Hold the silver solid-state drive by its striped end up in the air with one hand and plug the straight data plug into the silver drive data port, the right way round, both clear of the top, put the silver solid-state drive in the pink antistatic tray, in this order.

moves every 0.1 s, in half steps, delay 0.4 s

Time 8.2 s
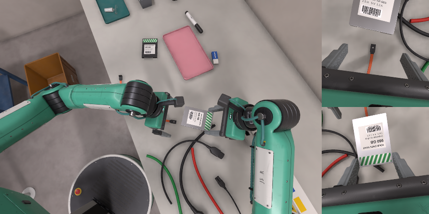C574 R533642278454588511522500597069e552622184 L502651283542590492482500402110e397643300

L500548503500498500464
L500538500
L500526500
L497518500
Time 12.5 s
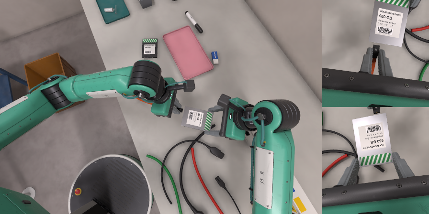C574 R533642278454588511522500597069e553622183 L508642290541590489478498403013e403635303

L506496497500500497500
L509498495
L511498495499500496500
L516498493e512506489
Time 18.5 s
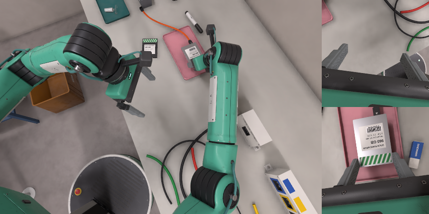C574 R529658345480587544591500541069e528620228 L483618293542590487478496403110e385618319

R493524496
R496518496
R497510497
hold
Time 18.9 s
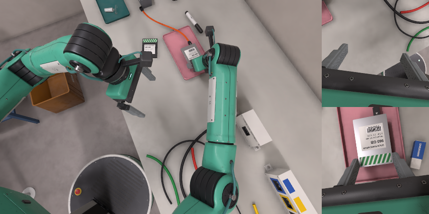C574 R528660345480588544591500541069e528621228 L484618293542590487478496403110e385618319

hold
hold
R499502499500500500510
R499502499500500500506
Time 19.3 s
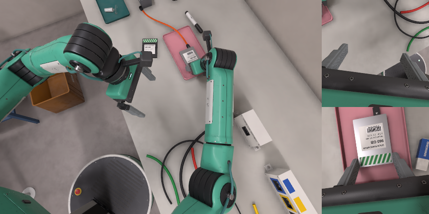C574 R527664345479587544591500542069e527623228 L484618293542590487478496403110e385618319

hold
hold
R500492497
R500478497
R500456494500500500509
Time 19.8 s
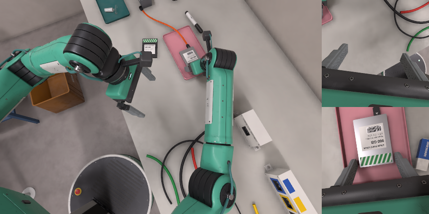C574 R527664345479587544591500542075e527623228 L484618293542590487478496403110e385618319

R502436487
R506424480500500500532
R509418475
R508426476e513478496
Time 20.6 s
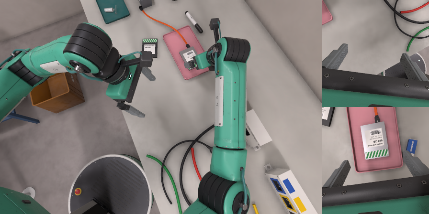C574 R530645341480587544591500542110e532617225 L484618293542590487478496403110e385618319

hold
hold
hold
hold
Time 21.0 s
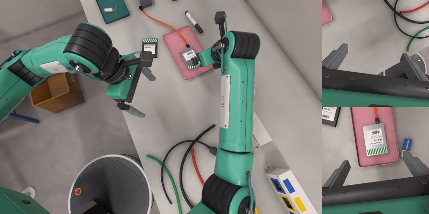C574 R530639339479588544591500542110e534614224 L484618293542590487478496403110e385618319

hold
hold
hold
hold
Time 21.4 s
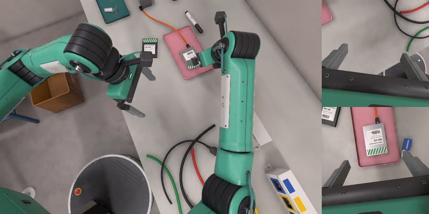C574 R530639339479588544591500542110e534614224 L484618293542590487478496403110e385618319

hold
hold
hold
hold
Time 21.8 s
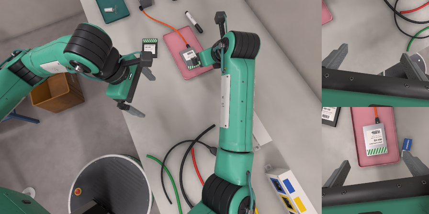C574 R530639339479588544591500542110e534614224 L484618293542590487478496403110e385618319

done
